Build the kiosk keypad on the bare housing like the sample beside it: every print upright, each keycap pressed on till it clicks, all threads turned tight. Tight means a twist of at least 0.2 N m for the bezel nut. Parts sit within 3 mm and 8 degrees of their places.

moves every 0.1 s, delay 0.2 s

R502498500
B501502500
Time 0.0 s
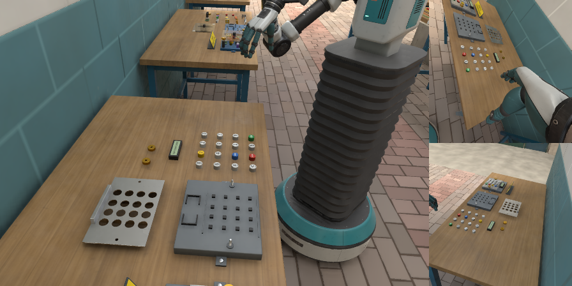C535 R543588518500600500426500433096t515488623i521606624m504606625r487607622l472604602e570599584

B503506498
B507513496
B511520494
B514526493
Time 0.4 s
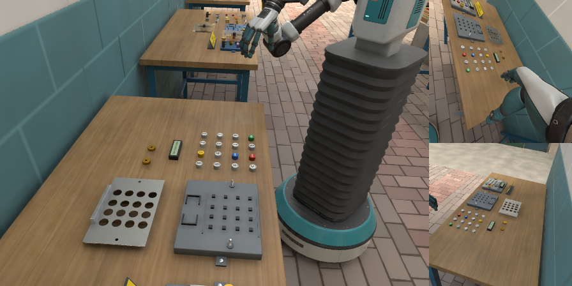C535 R543588517500600500425500434096t515488623i521606624m504606625r487607622l472604602e570599582

B517532491
B520538490
B523543488
B526548486
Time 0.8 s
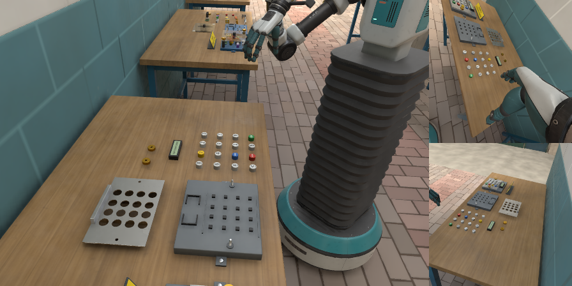C535 R546588505500600500424500435096t515488623i521606624m504606625r487607622l472604602e575600569

B528551485
B530555485
B532558484
B533561483
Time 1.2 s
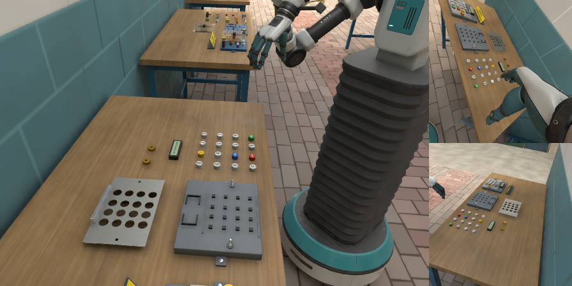C535 R549588486500600500421500439096t515488623i521606624m504606625r487607622l472604602e581599549

B534563482
B535565481
R501499499 B536565481
B535564482
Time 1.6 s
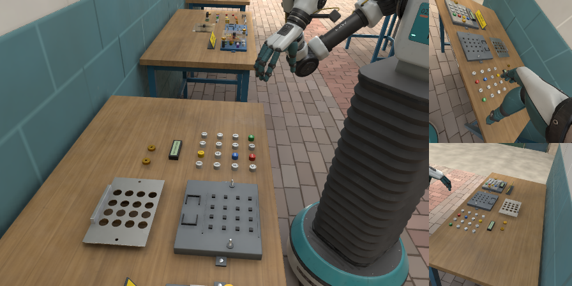C535 R552588463500600500418500443096t515488623i521606624m504606625r487607622l472604602e587599524

B535564482
B535563482
B533560483
B531557484
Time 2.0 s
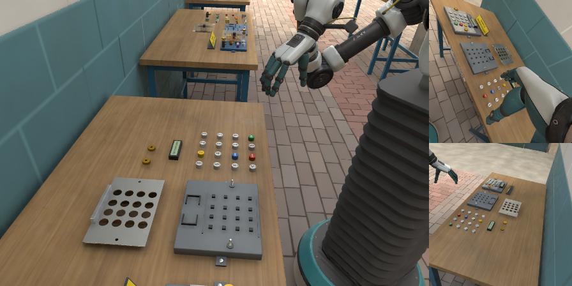C535 R554588438500600500415500448096t515488623i521606624m504606625r487607622l472604602e592599499

B529554485
B527549486
B525546487
B522541488
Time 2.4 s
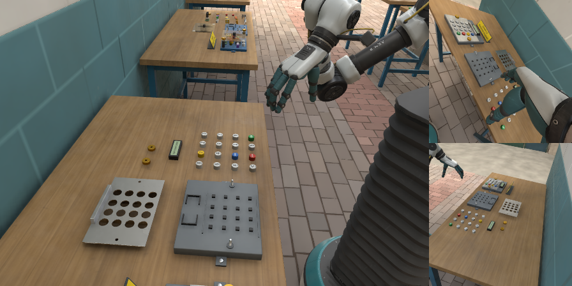C535 R554588417500600500413500451096t515488623i521606624m504606625r487607622l472604602e595599477

B519535490
B516530492
B513524493
B509518495
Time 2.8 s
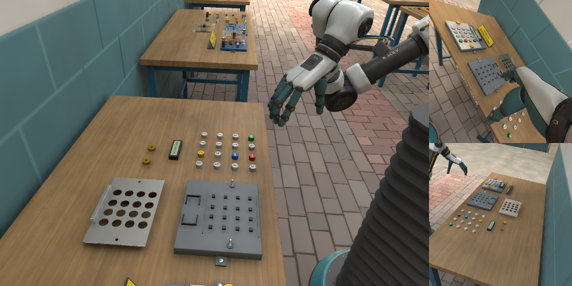C535 R554588403500600500411500454096t515488623i521606624m504606625r487607622l472604602e597599462

B506511497
hold
hold
hold
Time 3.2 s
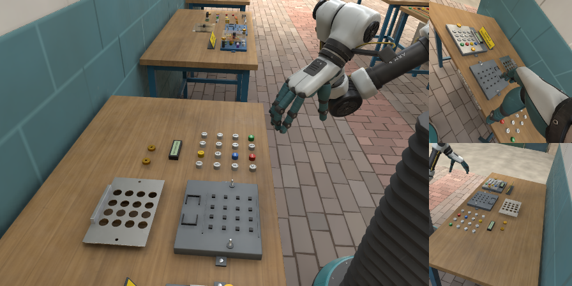C535 R554588398500600500411500455096t515488623i521606624m504606625r487607622l472604602e597599456

Rm500499500 B500500500
Ri498500500m500485500r500492501l500499501
Ri496500500m500453485r500462496l502480507
Ri495500500m501446465r502438471l505448498
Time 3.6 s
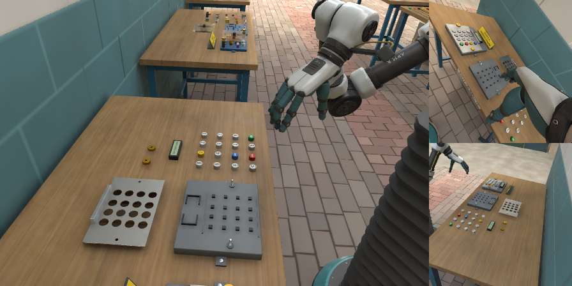C535 R554588399500600500411500455096t515488623i521606624m504602625r487605622l472604602e597599456

Rm502460454r502448450l507438471
Ri498500500m502484466r503476452l505461452
Rl502488464
Rm501499495l500501484
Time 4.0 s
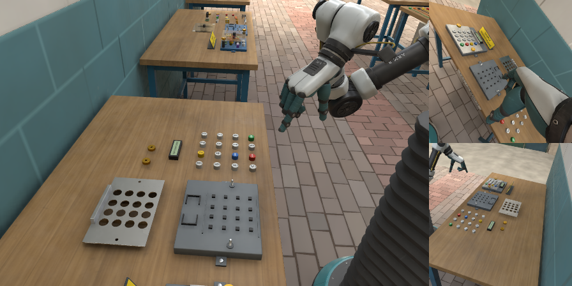C535 R554588399500600500411500455072t515488623i516604624m506545580r490540575l479538577e597599456

Rr500500498
Rl500501497
R502498498499500500500
R502499496498500500500
R503499495496500499500
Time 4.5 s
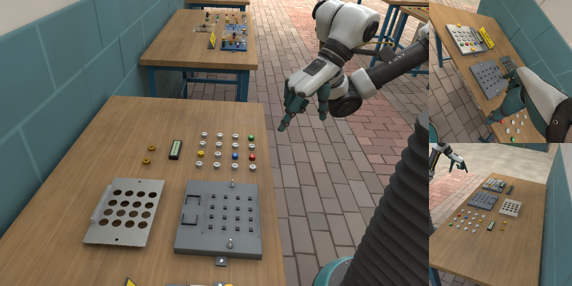C535 R554588399500600500411500455072t515488623i515606624m507544575r490540566l478539560e597599456

R504499492494500499500
R505499490492500499500
R506499488490500498500
R507498487488500496500
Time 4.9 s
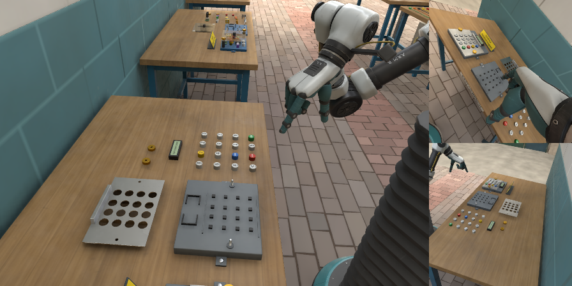C535 R555588396502600493411498455072t515488623i515606624m507544575r490540566l478539560e598600457

R508498485486500495500
R509497483484500494500
R511495482483500493500
R513492481481501491500
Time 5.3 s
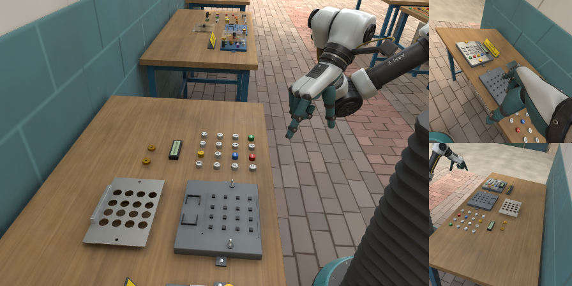C535 R557588390508597475411496456072t515488623i515606624m507544575r490540566l478539560e600602460

R515489481478501488500
R516487482476502486500
R516484484475503483500
R516480486474503480500
